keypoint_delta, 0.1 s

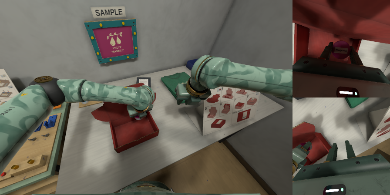R 169 342 293, 0 95 31, 100 0 1, 26. L -43 454 303, -13 95 29, 92 1 40, 51. Base. Head 0 47. Camera 1376, 0 73 68, 100 0 0

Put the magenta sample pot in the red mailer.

R500500500 L499517502490501496510501504 B500500500
